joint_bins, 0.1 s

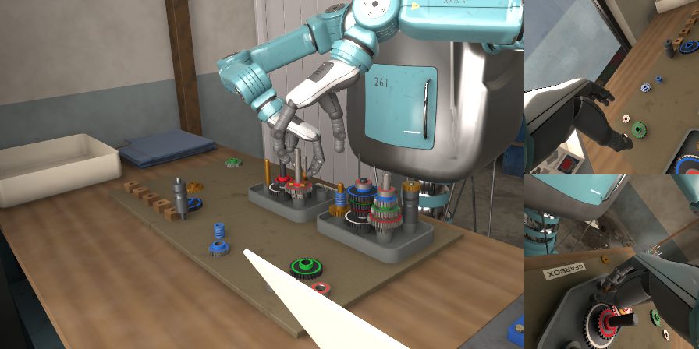R joints 76 34 -78 103 102 -67 -56, 403 -45 886, 1 5 -100, -43 90 4, 6, tips 15 36 124, 24 55 125, 7 59 125. L joints 103 43 -87 104 69 -67 45, 567 150 1013, -1 0 -100, -94 34 1, 79, tips 15 1 124, 24 -94 125, 6 -94 125. Torso joints 271. Base. Camera 1048 652 1227, -57 -75 -34, -78 62 -6

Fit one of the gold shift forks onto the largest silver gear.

128 128 128 128 128 128 128 0 127 121 131 129 130 129 128 132 130 128 128 128 128 128 128 128 211 128 128 128 128 128 128 128 128 128 128 128 128 128
